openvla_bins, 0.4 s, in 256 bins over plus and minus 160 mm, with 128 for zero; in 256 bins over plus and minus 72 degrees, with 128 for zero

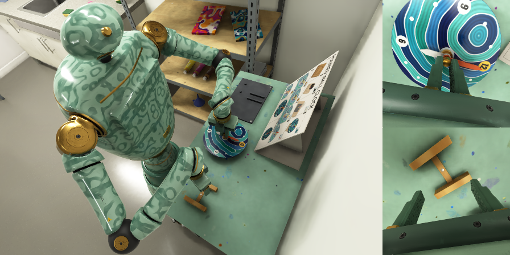R 30 213 835, 16 55 82, -60 -60 53, 80. L 145 26 957, 19 56 81, 87 28 -39, 13. Base. Camera 903, -18 -55 -82

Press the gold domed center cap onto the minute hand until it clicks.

128 128 128 128 128 128 186 130 133 134 128 128 128 0 128 128 128
